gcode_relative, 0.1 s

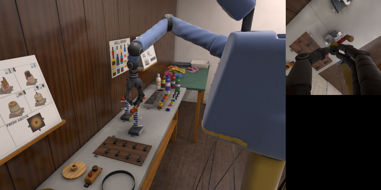R 650 15 237, 1 -3 -100, -50 -87 3, 21, tips 0 -23 176, 15 22 178, -15 20 178. Base. Camera 10 971 736, 48 -80 -36, -86 -51 -1

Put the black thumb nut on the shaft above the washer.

G91 G1 X0.1 Y-0.1 Z-0.8 A0.0 B0.0 C0.0 S5.8
